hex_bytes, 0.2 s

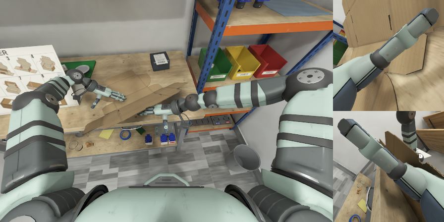R -55 489 273, -40 91 -10, -91 -39 15, 81, tips 103 1 27, 23 120 81, 2 128 86, -13 122 83. L -331 548 433, -2 100 1, -100 -2 -1, 81, tips 103 -2 27, 23 -123 78, 3 -130 83, -15 -121 82. Base. Head 0 56. Camera 1443, 0 83 56, 100 0 0

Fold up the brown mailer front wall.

6E190079789678F7C30008008008008008008008118087F77E78037F88008008008008008000008008008007FE81B8208197EE7F8800800800800800800800800
